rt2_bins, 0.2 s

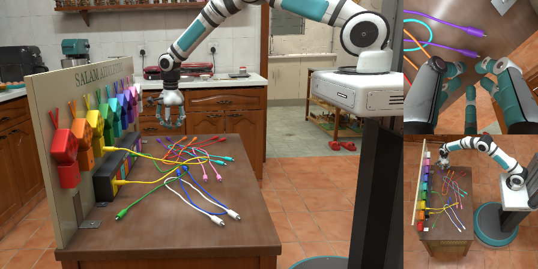R 651 -329 866, 4 -8 -100, -21 -97 7, 32, tips 0 -24 146, 23 -7 146, 14 20 147, -14 20 147, -23 -7 146. Base. Camera 515 908 1184, 1 -96 -28, -100 0 -4

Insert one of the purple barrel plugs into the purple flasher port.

0 132 132 122 125 126 126 203 128 128 128 128 128 128 128 128 128 128 128 128 128 128 128 128 128 128
